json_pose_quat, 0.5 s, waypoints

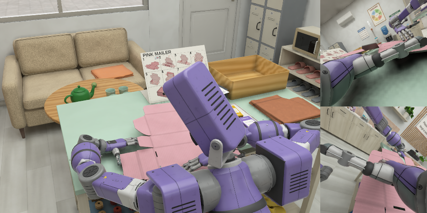R 373 -92 787, 4 11 -99, 26 96 12, 96, tips 122 1 31, 27 141 99, 5 151 104, -17 143 99. L 620 165 783, -8 -48 -87, -15 87 -46, 96, tips 122 -2 31, 26 -141 99, 4 -151 105, -17 -143 99. Base. Camera -485 450 1679, 81 -32 -48, -37 -93 -1
{"right": {"position": [0.373, -0.092, 0.787], "rotation": [0.012, 0.131, 0.990, 0.059], "gripper": 0.096, "thumb": [0.122, 0.001, 0.031], "index": [0.027, 0.141, 0.099], "middle": [0.005, 0.151, 0.104], "ring": [-0.017, 0.143, 0.099]}, "left": {"position": [0.620, 0.165, 0.783], "rotation": [0.056, 0.063, -0.966, 0.244], "gripper": 0.096, "thumb": [0.122, -0.002, 0.031], "index": [0.026, -0.141, 0.099], "middle": [0.004, -0.151, 0.105], "ring": [-0.017, -0.143, 0.099]}, "base": [0.000, 0.000, 0.000]}

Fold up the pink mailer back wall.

{"right": {"position": [0.376, -0.091, 0.807], "rotation": [0.006, 0.140, 0.989, 0.055], "thumb": [0.122, 0.001, 0.032], "index": [0.026, 0.141, 0.100], "middle": [0.004, 0.150, 0.106], "ring": [-0.021, 0.146, 0.096]}, "left": {"position": [0.621, 0.160, 0.781], "rotation": [0.055, 0.068, -0.966, 0.242], "thumb": [0.122, -0.001, 0.030], "index": [0.026, -0.141, 0.100], "middle": [0.004, -0.150, 0.105]}}
